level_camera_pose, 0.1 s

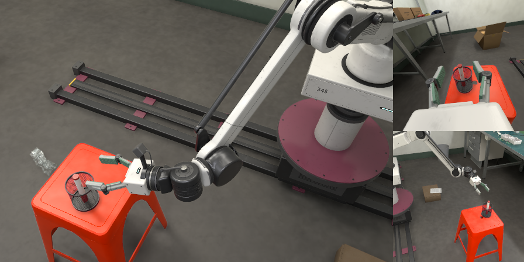R -231 809 527, -95 21 23, 24 0 97, 71. Camera 1447, 3 77 64, 100 -4 0
R442702382405521523524500597071

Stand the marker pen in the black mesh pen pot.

done
